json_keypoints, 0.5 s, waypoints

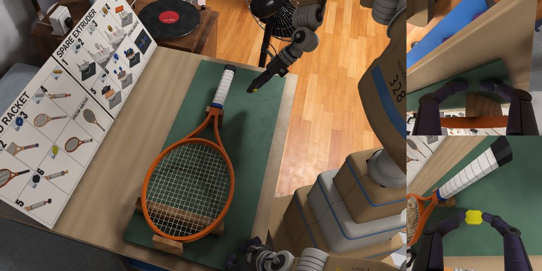R 332 -380 92, 62 1 -78, -66 -53 -53, 29, tips 0 -24 146, 0 22 146. L 538 128 9, 29 -50 -82, 87 50 0, 18, tips 0 17 129, 0 -17 130. Base. Camera 696 386 975, -14 -56 -82, -97 23 0
{"right": {"points": [256.9, -380.7, 186.2, 347.8, -367.1, 105.3, 315.5, -393.1, 79.4], "thumb": [0.0, -23.9, 145.7], "index": [0.0, 21.6, 146.5]}, "left": {"points": [503.4, 187.7, 106.8, 554.1, 136.9, 8.8, 521.6, 118.2, 8.9], "thumb": [0.0, 17.1, 129.4], "index": [0.0, -17.1, 130.3]}, "base": [0.0, 0.0, 0.000]}

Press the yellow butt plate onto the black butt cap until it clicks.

{"right": {"points": [241.9, -515.9, 190.0, 310.2, -482.2, 95.8, 279.8, -477.2, 81.6], "thumb": [0.0, -14.7, 143.3], "index": [0.0, 9.1, 142.7]}, "left": {"points": [502.3, 187.4, 102.4, 552.9, 137.1, 4.2, 520.6, 118.4, 4.2], "thumb": [0.0, 16.9, 130.0], "index": [0.0, -17.5, 133.4]}, "base": [0.1, 0.0, 0.001]}
